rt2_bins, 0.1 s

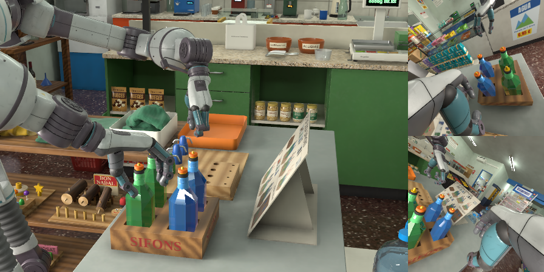R 481 -445 256, 30 11 -95, 89 32 32, 49, tips 22 23 153, 30 93 154, 6 93 154. L 612 -36 240, -5 9 -99, -22 97 10, 19, tips 24 -30 134, 25 -86 136, 9 -54 92. Camera 538 -1571 743, 6 95 -32, 100 -6 1

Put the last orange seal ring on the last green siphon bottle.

0 128 128 128 128 128 128 149 128 128 128 128 128 128 128 128 128 129 146 120 128 127 128 213 128 128 128 128 128 128 128 128 128
